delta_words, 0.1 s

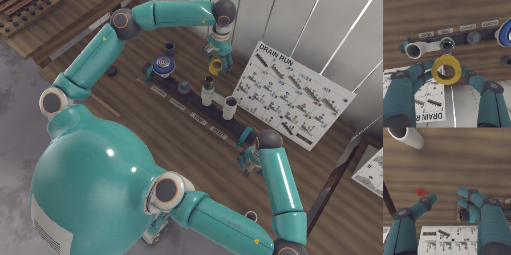R 220 938 314, 0 100 1, -81 -1 59, 40, tips 0 -29 145, 12 28 147, -12 28 147. L 96 796 660, -1 100 0, -64 0 77, 46, tips 0 32 145, 12 -31 146, -12 -32 146. Base. Camera 1101, 0 89 45, 100 -1 0

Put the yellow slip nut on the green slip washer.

R left 1 away 1 open 1t500500500i500500500m500500500 L right 3 down 8 away 1 ccw 2 tipright 1 close 15t500474491i500521494m500522494
